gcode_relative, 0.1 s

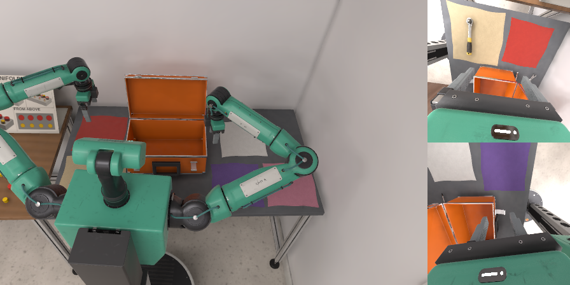R 430 -297 336, 1 0 -100, -97 -26 -1, 50. L 521 235 339, -1 -1 -100, 100 8 -1, 110. Base. Camera -433 -255 1329, 64 -3 -77, 4 -100 8

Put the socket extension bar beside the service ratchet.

T1 G91 G1 X-0.2 Y-0.6 Z-0.1
T2 G91 G1 X-2.6 Y3.5 Z0.0 A0.0 B0.0 C-0.5 S110.0
M100 (base) 3.4 -5.6 0.2
